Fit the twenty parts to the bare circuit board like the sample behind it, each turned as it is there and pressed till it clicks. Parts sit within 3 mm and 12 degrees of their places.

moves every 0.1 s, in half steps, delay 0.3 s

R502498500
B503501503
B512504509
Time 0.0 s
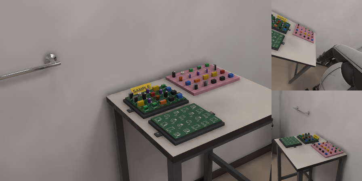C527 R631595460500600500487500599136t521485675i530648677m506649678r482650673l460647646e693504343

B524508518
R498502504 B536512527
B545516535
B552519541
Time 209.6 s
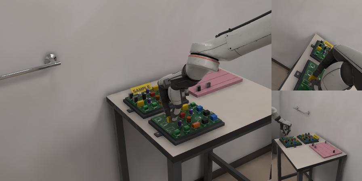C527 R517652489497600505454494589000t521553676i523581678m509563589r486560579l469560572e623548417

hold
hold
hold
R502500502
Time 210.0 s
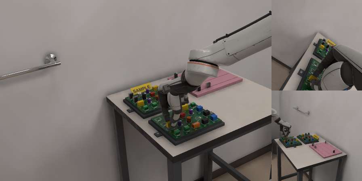C527 R516655489497600504454495589000t521553676i523581678m509563589r486560579l469560572e621547417

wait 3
R500500500500502500500
R500502502
R500504502
R502504500
R502504500
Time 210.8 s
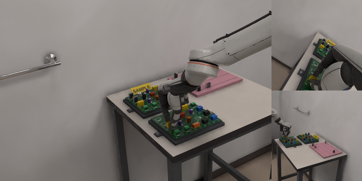C527 R516655489497600504455495589000t521553676i523581678m509563589r486560579l469560572e621547418

R502504500
R502504500
R502504500t503516495i503483494m500501500r499501500
hold
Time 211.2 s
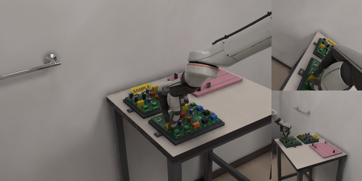C527 R516657489497600504455495589000t521553676i523581678m509563589r486560579l469560572e620547418

hold
hold
Rt503521493i503478492m500500501l501500501
Rt505536485i506465483m500499502r500500501l501499501
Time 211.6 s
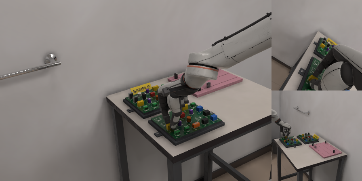C527 R516658489497600504455495589000t522553676i523581678m510564589r485561580l469560572e620547418

R502502500t507545478i509456476m500499501
R502508498t507546477i509456475r500500499
R502512498i510455475m500501499r500501499
R504514498l500501499
R504518498
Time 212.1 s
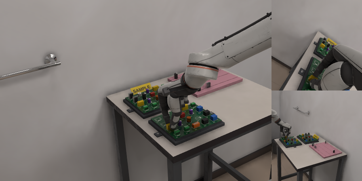C527 R516658489497600504455495589000t522554676i523580678m510563590r485560581l469559573e620547418

R504522498
R504526496t506545477i509455475
R504528496
R504530496
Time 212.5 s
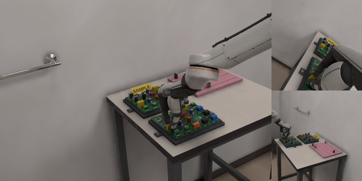C527 R516658489496600505455494589000t522555676i523580678m510564589r486561580l468560572e620547418

R504528498
R504520500
R502512500
R500502502
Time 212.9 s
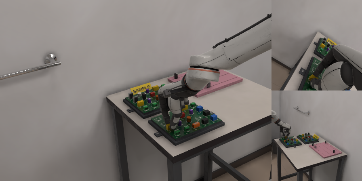C527 R516658488496600505455494589000t521555676i523581678m510564589r486561580l468560572e620547418

R500494502
R500492502
hold
R500492502500500500500
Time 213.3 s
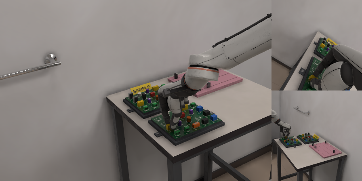C527 R516658489497600504455495589000t522555676i523581678m510564589r486561580l468560572e620547418

hold
Rt504536484i506465483
R500496502t501513496i502488496
Rt500499500i500501500
Rt500499500i500501500
Rt500499499i499502500
Rt500500499i499502500
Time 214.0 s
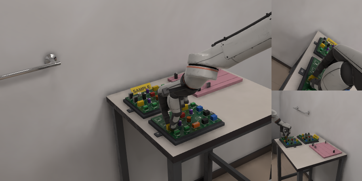C527 R516658489497600504455495589000t522554676i524581678m510564589r486561580l468560572e620547418

R502500500t500498499i499504500
R502498500i500502500
R502484502i501500500
R506468506t500499500i500499500m500500503r500499502l500499502
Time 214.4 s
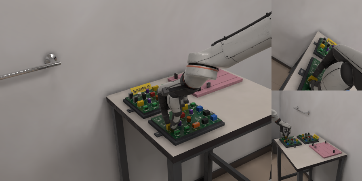C527 R516657489497600504455495589002t521550676i523583678m510564589r486561580l468560572e620547418

R517464529t500499501i499500500m500498509r500500505l502496504
R529472555m499499506r500499506l501498505
R540486580500498500500m499499509r500499504l501498508
R549496594m499499507r500496506
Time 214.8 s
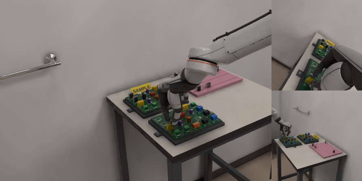C527 R517653490497600504455495589004t521549676i523584678m510564591r486561581l468559573e621547417

R551498602m500499507r500498507l501499506
R551498602502498500500m500500503r500498506
R553500602m500500502r500500503
R553500602m500500502r500500502l501500501
